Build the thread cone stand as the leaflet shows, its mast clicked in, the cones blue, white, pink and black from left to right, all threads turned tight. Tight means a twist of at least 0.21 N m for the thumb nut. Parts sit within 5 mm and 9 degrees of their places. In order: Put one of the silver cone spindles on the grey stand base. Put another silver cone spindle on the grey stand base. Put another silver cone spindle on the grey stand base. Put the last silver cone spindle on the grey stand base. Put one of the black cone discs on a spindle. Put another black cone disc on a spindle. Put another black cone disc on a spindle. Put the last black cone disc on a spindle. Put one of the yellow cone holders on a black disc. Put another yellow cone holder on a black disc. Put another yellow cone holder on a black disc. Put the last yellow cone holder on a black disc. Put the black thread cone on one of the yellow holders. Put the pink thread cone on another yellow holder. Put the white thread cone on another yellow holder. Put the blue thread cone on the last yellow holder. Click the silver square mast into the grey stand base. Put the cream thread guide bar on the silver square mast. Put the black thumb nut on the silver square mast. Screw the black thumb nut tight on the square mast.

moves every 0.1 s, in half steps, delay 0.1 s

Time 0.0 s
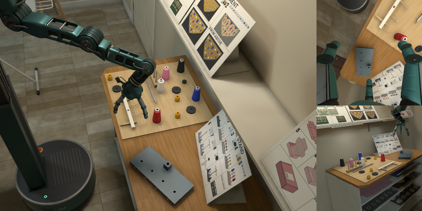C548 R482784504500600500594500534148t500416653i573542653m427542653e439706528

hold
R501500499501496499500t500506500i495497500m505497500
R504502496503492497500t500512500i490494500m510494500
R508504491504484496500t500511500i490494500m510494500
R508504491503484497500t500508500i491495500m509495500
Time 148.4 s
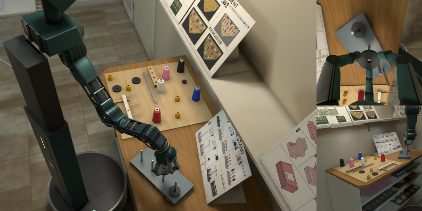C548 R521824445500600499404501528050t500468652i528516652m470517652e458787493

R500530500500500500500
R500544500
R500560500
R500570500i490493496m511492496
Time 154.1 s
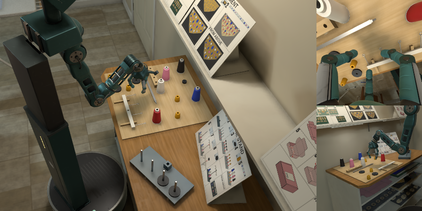C548 R486830587500600500443500418066t500459652i536521652m464521652e431808542

R407522566500468500500
R402522558500466500500
R399524552501466501500
R402526544501466501500
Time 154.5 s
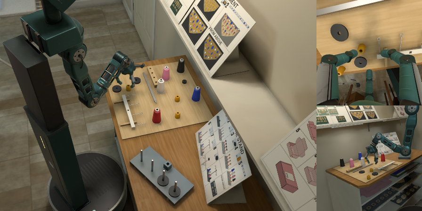C548 R466835601501600499465500406066t500459652i536521652m464521652e423809541

R410530535501470501500
R441538521501480501500
R476542507
R496530501
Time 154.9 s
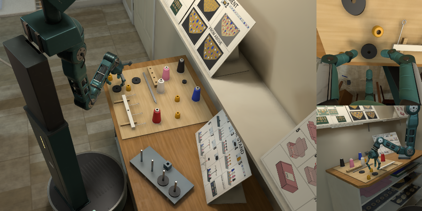C548 R451842607500600500482500402066t500459652i536521652m464521652e418809537

R500512500
hold
hold
R501510499
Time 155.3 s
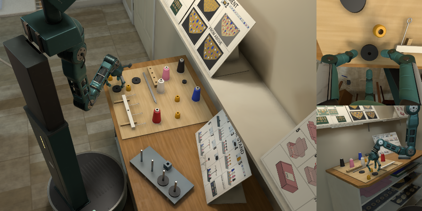C548 R450844607500600500482500402066t500459652i536521652m464521652e417810536

R501524499
R501536499
R500540500
R500536500
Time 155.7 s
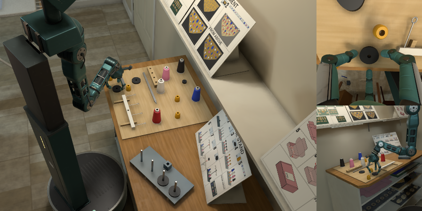C548 R451850607500600500482500402066t500459652i536521652m464521652e416810534

R500528500
R500516500
Ri500500501
Rt500504501i496498501m504498501
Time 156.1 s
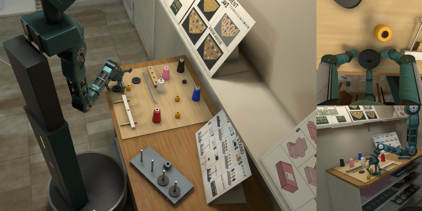C548 R451854607500600500482500402066t500459652i536521652m464521652e415810533

Rt500510501i491495501m509495501
Rt500502500i497498500m503498500
Rt500505499i490494498m510494498
Rt500508497i485491495m516491495
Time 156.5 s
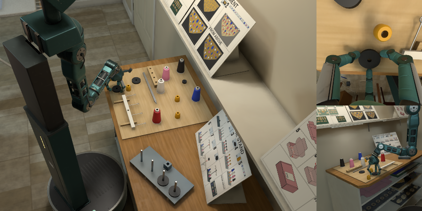C548 R450854607500600500482500402059t500465652i533519652m466520653e416810533

Ri486492496
Rt500507498m512493497
hold
R500498500
R500486500
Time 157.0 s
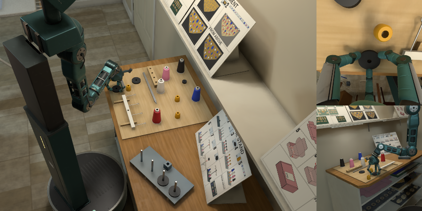C548 R450854607500600500482500402050t500468651i529517651m470517652e416810533

R500470500
R500454500
R500452500
R500460500
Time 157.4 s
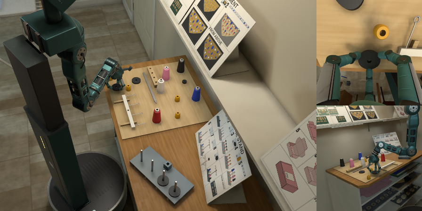C548 R450847607500600500482500402050t500468651i529517651m470517652e416810535

R500476500
R500488500
hold
hold
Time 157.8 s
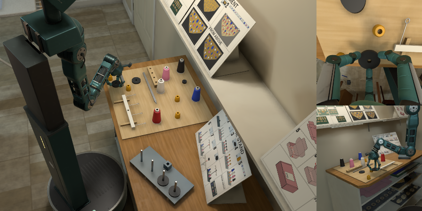C548 R450843607500600500482500402050t500468651i529517651m470517652e417810536

hold
R515498487500504500500
R532494473500510500500
R552488453499518501500
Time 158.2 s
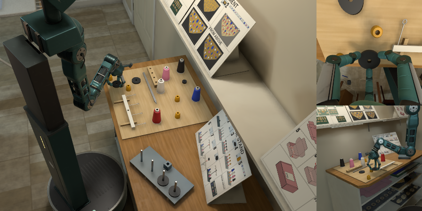C548 R452842605500600500480500402050t500468651i529517651m470517652e417810536

R566484436499524501500
R571482421499526501500
R570482414499528501500
R563482410499528501500
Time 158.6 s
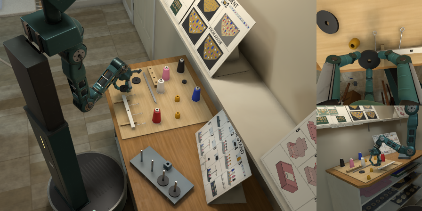C548 R466839591498600500464500407050t500468651i529517651m470517652e417810534

R557482405500528500500
R550482400500528500500
R541480398497528500500
R531480394497530500500
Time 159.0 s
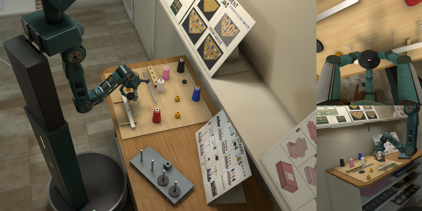C548 R477835571497600502446500416050t500468651i529517651m470517652e416810533

R523480391499530499500
R513482390499528499500
R506482391496528499500
R506482391496530499500
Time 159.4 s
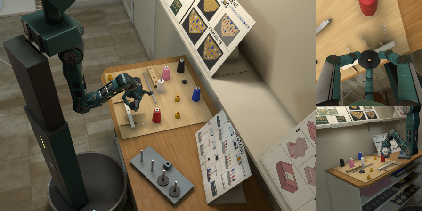C548 R481831549498600502429500429050t500468651i529517651m470517652e415810532

R513484392497534500500
R534490399497536500500
R555494406496536501500
R565494410497536503500
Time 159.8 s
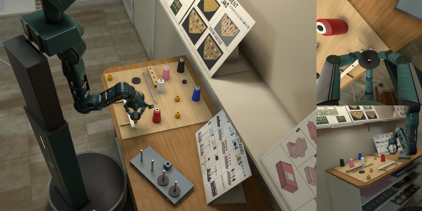C548 R486828527499600502414500448050t500468651i529517651m470517652e418810532

R564492409499538501500
R560490405500538500500i491494498m511492496
R553488400499536499500
R544484398497536500500
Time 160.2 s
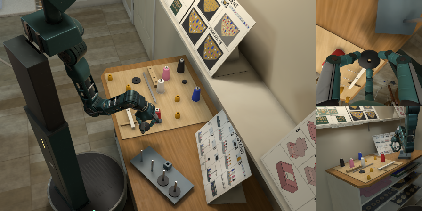C548 R498827508498600503404499473050t500468651i529517652m470517652e432808525

R537480396497536500500i491494497m511492496
R533478395499536499500i491494497m511492496
R526476394499534499500i491494497m511492496
R516474392500532500500i491494497m511492496
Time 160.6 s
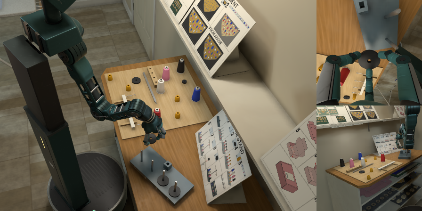C548 R507822483499600503400498502050t500468651i529517652m470517652e445802512

R509472394499532499500i491493497m511492496
R506474397497532500500i491493497m511492496
R502482407497528500500i491493497m511492496
R499508441499518499500i491493497m511492496
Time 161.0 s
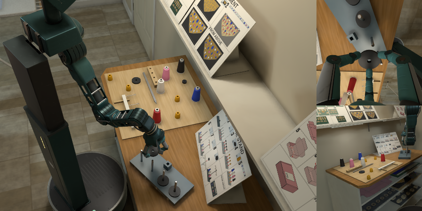C548 R508818464499600503402498521050t500468651i529517652m470517652e449797504

R498530476499508499500i491493497m511492496
R500528497i491493497m511492496
Ri491493497m511492496
R500502503i491493497m511492496
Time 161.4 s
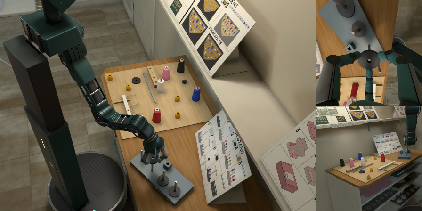C548 R508822459499600502404499527050t500468651i529517652m470517652e449796501

Ri491493497m511492496
R500502500i491493497m511492496
R499510501499500501500t500506499i491493497m511492496
R500520503499500504500i491493497m511492496
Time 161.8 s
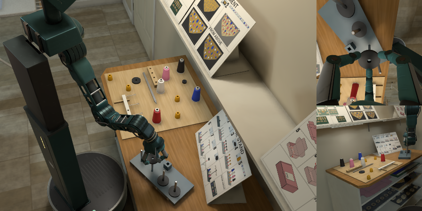C548 R508822459499600502404499527050t500468652i529517652m470517652e449796501

R500524503i491493497m511492496
R500522500i491493497m511491496
R500532500i491493497m511491496
R500544500i491493497m511491496
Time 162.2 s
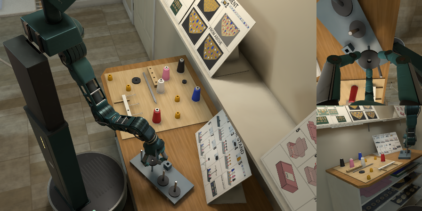C548 R508827459498600502404497527050t500468652i529517652m470517652e448797502

R499560501i491493497m511491496
R500570500i491493497m511491496
R500570500i491493497m511491496
R500562500i491493497m511491496
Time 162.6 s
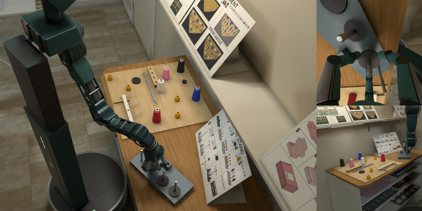C548 R508840459497600502404497527050t500468652i529517652m470517652e446799505

R500546500i491493497m511491496
R499532501i491493497m511491496
R499516501i491493497m511491496
Ri491493497m511491496
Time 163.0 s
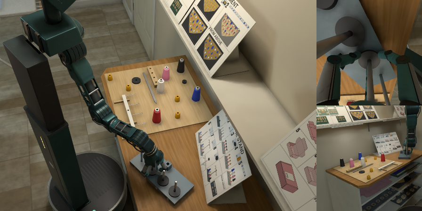C548 R508849459498600502404497527050t500468652i529517652m470517652e444800506

Ri491493497m511491496
Ri491493497m511491496
Rt500504499i493494498m508493498
Rt500501499i498498499m503498499
Rt500499500i501500500m499500500
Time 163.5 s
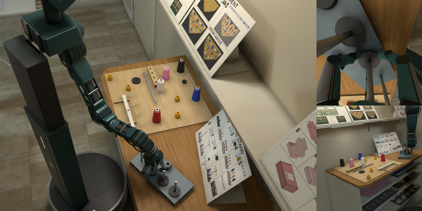C548 R508849459498600501404498527050t500468652i529517652m470517652e443801507

Rt500499500i501501500
R500502500t500498501i502501500m499501500
Rt500497501i502501500m498501500
Rt500493501i504502500m496502500
Rt500491501i504502500
Rt500490501m499501500
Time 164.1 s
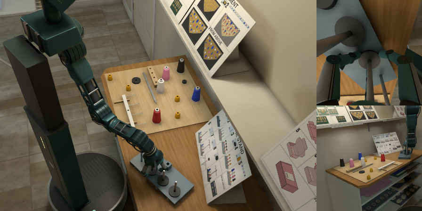C548 R508849459498600501404498527058t500466652i533519652m466520652e443801507

Rt500491501
R501498499t500492501
R501482499t500493501
R501458499t500495501
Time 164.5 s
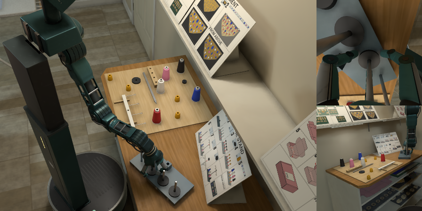C548 R508849459498600501404498527066t500457653i535520652m465520652e444800506

R501428499t500502500
R500408503t500502500i499500500m501499500
R504400516500496500500t500506499i495497499m505497499
R515408534500490500500t500502499i501501500m499501500
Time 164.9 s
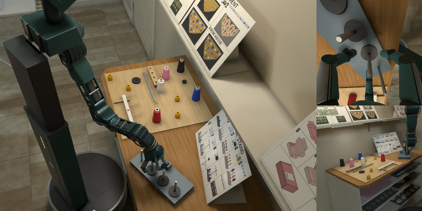C548 R508833459498600501404498527065t500457653i534520652m466520652e447798504

R526432565501484499500t500501500
R535458590503478500500
R534478606501474501500
R531482611500472500500
